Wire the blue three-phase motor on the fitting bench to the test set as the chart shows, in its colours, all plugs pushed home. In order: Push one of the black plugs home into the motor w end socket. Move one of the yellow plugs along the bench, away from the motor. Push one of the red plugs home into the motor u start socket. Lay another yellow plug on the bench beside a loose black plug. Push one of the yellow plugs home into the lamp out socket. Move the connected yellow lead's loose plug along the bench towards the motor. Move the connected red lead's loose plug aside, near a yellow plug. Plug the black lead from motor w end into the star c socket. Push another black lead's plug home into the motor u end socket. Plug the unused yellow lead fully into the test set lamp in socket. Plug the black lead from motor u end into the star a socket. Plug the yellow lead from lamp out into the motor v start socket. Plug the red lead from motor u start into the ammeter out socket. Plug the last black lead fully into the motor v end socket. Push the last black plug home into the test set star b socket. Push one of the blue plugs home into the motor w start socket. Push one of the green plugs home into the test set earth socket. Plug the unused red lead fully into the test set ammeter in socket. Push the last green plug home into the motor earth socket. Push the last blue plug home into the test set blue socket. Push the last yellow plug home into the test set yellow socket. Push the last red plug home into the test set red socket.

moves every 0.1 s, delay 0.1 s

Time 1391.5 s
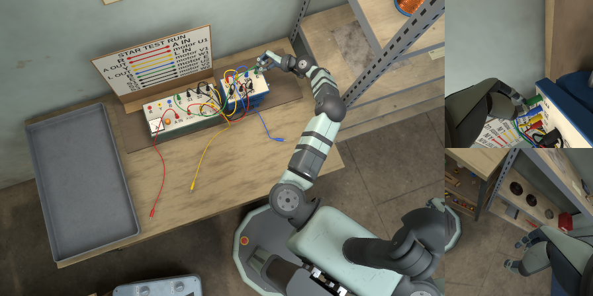C577 R687825263496594467508533594017t513518604i513560605m505536563r492534556e704743197 L532814404423558472535502406000t513468604i516453606m505463555r491465549e579747335

Lt500509500i498490499m500500505r500501504
Lt500504500i499495500m500500502
Li499499500m500500502r500500502
Lt500502500i500499500
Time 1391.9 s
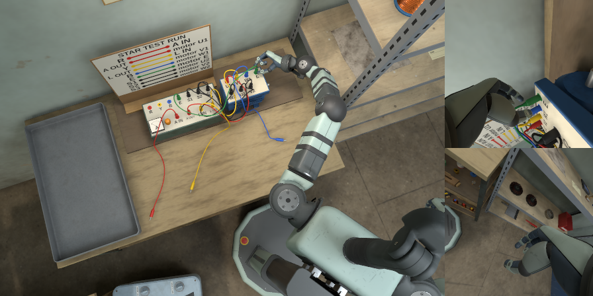C577 R687825263496594467508533594017t513518604i513560605m505536563r492534556e704743197 L532814403423558472535501406012t513478604i513443605m505463562r491467555e579747335

L503499501t500504500i500497500
L508498502
L512496503i500498500
L515493504
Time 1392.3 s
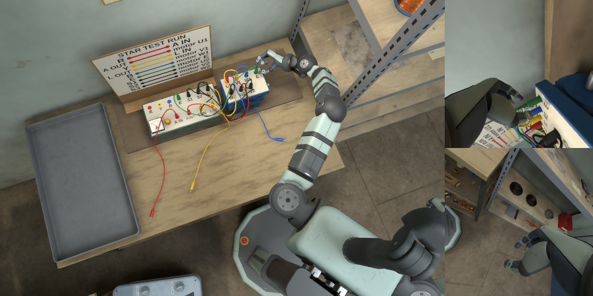C577 R687825263496594467508533594017t513518604i513560605m505536563r492534556e704743197 L534814404424558472535501406016t513481604i513440605m505463562r491466555e580748335

L516486505
L515480505
L510485503
hold
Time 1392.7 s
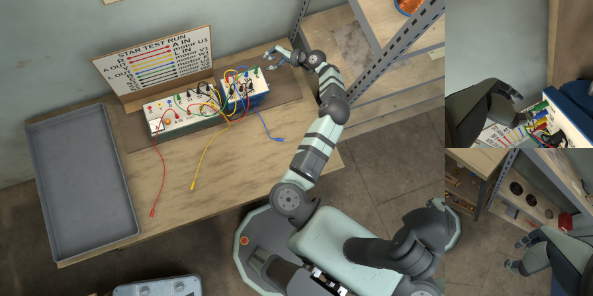C577 R687825263496594467508533594017t513518604i513560605m505536563r492534556e704743197 L541808407423558472535501406018t513482604i513440605m505463562r491466555e583749333

hold
hold
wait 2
L498500498
hold
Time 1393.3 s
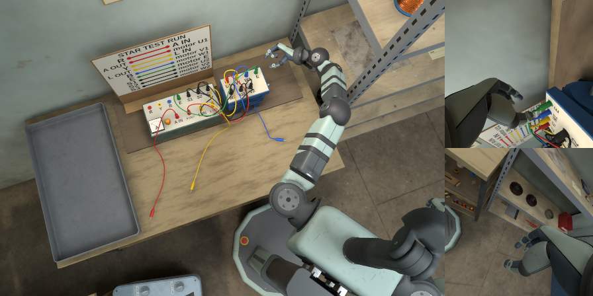C577 R687825263496594467508533594017t513518604i513560605m505536563r492534556e704743197 L542807407423558472535501406018t513482604i513440605m505463562r491466555e583750333

L498500499
hold
hold
L498490494
L497480488500500498500
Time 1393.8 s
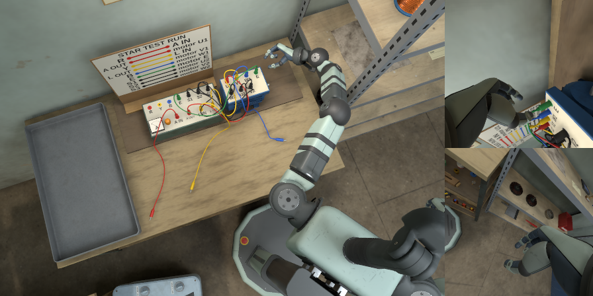C577 R687825263496594467508533594017t513518604i513560605m505536563r492534556e704743197 L542807407423558472535501406018t513482604i513440605m505463562r491466555e583750333

L496476483501502492500
L495477478502503486500e478438492
L496480474502503483500
L497484473502504483500
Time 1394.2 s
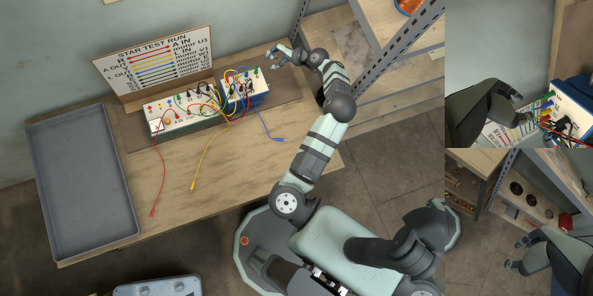C577 R687825263496594467508533594017t513518604i513560605m505536563r492534556e704743197 L541799401430567475533499405018t513482604i513440605m505463562r491466555e579729330

L498489472501504483500
L499493471501503483500
L500497470501503483500
L500500470502504482500
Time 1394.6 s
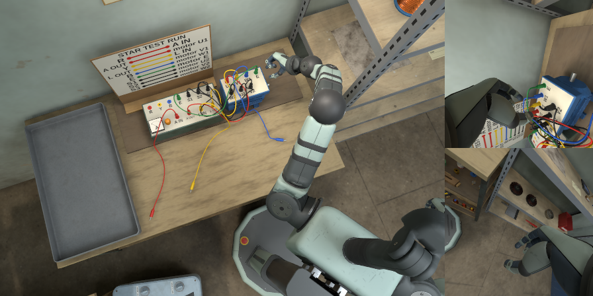C577 R687825263496594467508533594017t513518604i513560605m505536563r492534556e704743197 L541794388448583480526493404018t513482604i513440605m505463562r491466555e563706322

L499503470502504482500
L499506471501503483500
L500509473501503483500
L500512474502503483500
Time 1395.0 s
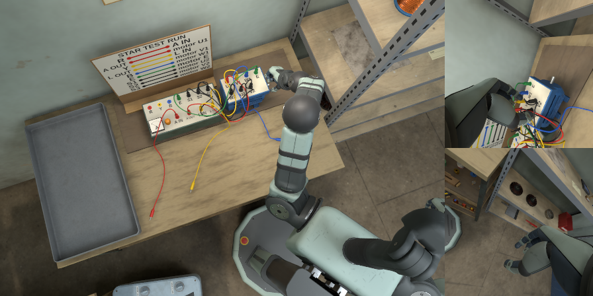C577 R686825263496594467508533594017t513518604i513560605m505536563r492534556e704743197 L543796376471595485518490402018t513482604i513440605m505463562r491466555e543697314

L500514475502504483500
L501516476501504483500e468502490
L501518477501504483500e480502493
L502519478501504483500e485503497
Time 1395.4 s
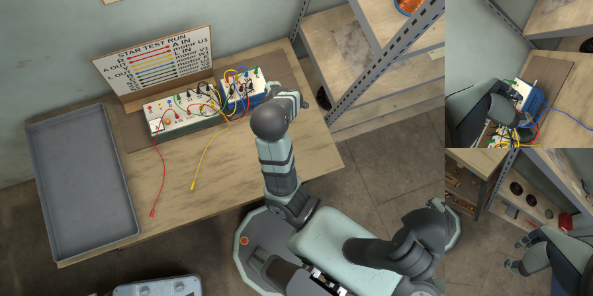C577 R686825263496594467508533594017t513518604i513560605m505536563r492534556e704743197 L544803365496599489509489401018t513482604i513440605m505463562r491466555e526696309

L503520479502504482500e484508503
L502522481502503482500e479515507
L502523482502503483500e474522512
L502524483502504483500e471529515
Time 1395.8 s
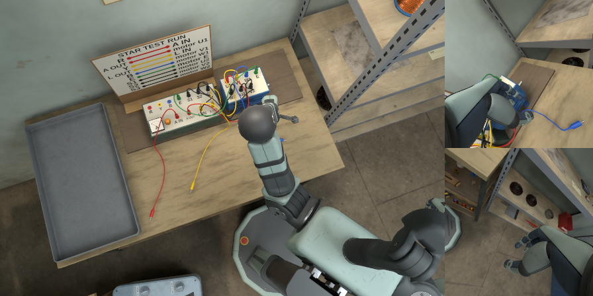C577 R687825263496594467508533594017t513518604i513560605m505536563r492534556e704743197 L547812356521597490501490401018t513482604i513440605m505463562r491466555e518700309

L502525485502504482500e472535518
L503526486502504482500e474542519
L504526487502504483500e476546519
L504526488502504483500e478550517
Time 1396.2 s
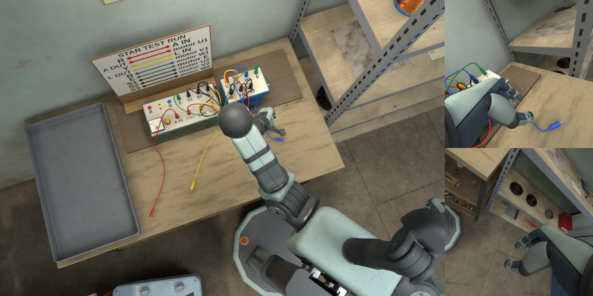C577 R686825263496594467508533594017t513518604i513560605m505536563r492534556e704743197 L549823349545589491493493400018t513482604i513440605m505463562r491466555e506715317

L503525490502503484500e480550512
L502523491502503485500e482547506
L502517493501502488500e487538502
L501512495501501492500e491526500
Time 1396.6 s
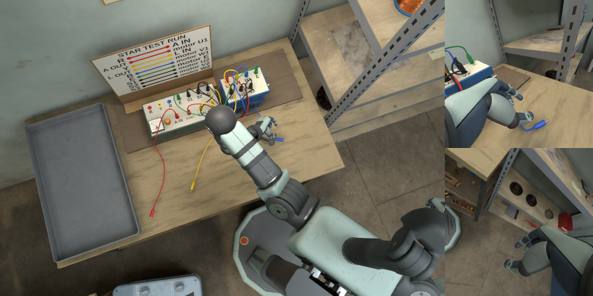C577 R686825263496594467508533594017t513518604i513560605m505536563r492534556e704743197 L551834345565576490487498401018t513482604i513440605m505463562r491466555e497736322

L501505497501501496500e495513499
hold
hold
hold
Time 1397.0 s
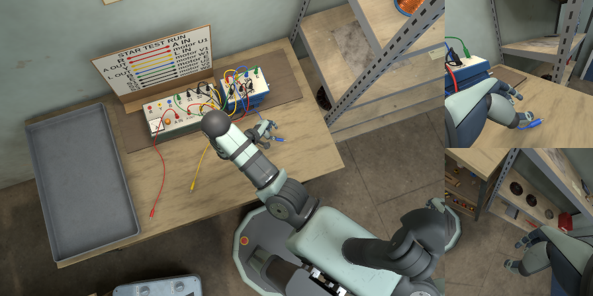C577 R686825263496594467508533594017t513518604i513560605m505536563r492534556e704743197 L551837344570571490486500401018t513482604i513440605m505463562r491466555e494743322

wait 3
L501499499
hold
L501499499
hold
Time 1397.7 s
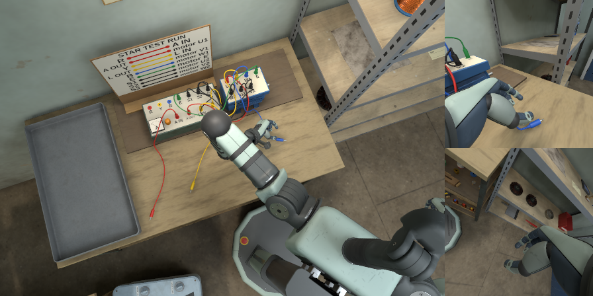C577 R686825263496594467508533594017t513518604i513560605m505536563r492534556e704743197 L552837344570571490486500401018t513482604i513440605m505463562r491466555e494743322

hold
hold
L503499500 B500500502
L507499500500501500500 B499501505
L511500501500502500500 B497503508
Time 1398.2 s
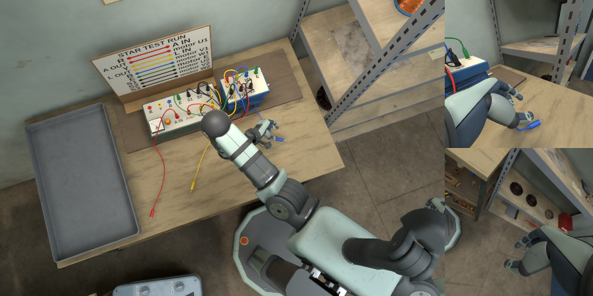C577 R686825264496594467508533594017t513518604i513560605m505536563r492534556e704743197 L553836344570571490486500401018t513482604i513440605m505463562r491466555e494743322

L514500502500503500500 B496504511
L516499502500503500500 B496505515
L519499502500503500500 B496505517
L524500504500504500500 B495506519
